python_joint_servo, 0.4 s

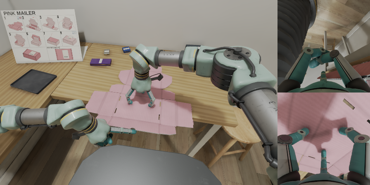R joints 90 0 -105 71 -112 90 47, 522 61 818, -1 0 -100, -100 4 1, 89, tips 0 -52 146, 47 26 146, -45 26 146. L joints 51 57 -78 139 -146 85 101, 321 162 765, 10 -33 -94, 70 70 -17, 87, tips 0 -29 102, -12 8 121, -95 -57 129. Torso joints 306. Base. Head 8 48. Camera 101 14 1339, 66 9 -75, 14 -99 0
right.servo_j([1.569, -0.002, -1.834, 1.247, -1.946, 1.575, 0.813])
right.gripper.move(0.089)
right.move_thumb(0.000, -0.052, 0.146)
right.move_index(0.047, 0.026, 0.146)
right.move_middle(-0.045, 0.026, 0.146)
left.servo_j([0.888, 0.994, -1.355, 2.427, -2.556, 1.485, 1.770])
left.gripper.move(0.087)
left.move_thumb(0.000, -0.029, 0.102)
left.move_index(-0.012, 0.008, 0.121)
left.move_middle(-0.095, -0.057, 0.129)
torso.move(0.306)
base.move(0.000, 0.000, 0.000)
head.move(0.140, 0.839)

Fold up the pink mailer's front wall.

right.servo_j([1.561, -0.002, -1.839, 1.254, -1.957, 1.566, 0.830])
right.gripper.move(0.088)
right.move_index(0.044, 0.027, 0.147)
right.move_middle(-0.046, 0.026, 0.147)
left.servo_j([1.363, 0.671, -1.483, 2.298, -2.418, 2.161, 1.859])
left.gripper.move(0.088)
left.move_thumb(0.000, -0.028, 0.102)
left.move_index(-0.014, 0.008, 0.120)
left.move_middle(-0.099, -0.052, 0.127)
torso.move(0.305)
